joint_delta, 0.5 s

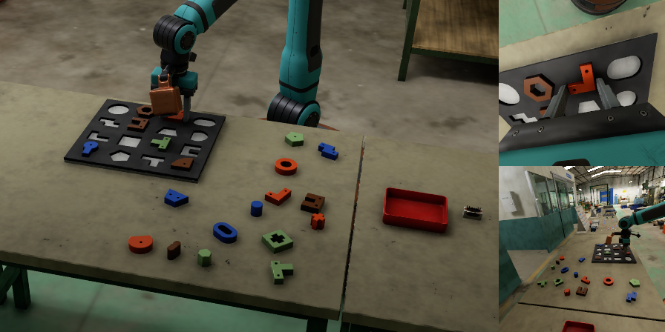R joints 37 -4 115 0 68 -30, 490 -323 31, 0 0 -100, 13 99 0, 53. Camera 2238 -70 1040, -84 -2 -55, -7 100 6

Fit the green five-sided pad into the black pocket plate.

R433461501500539543508
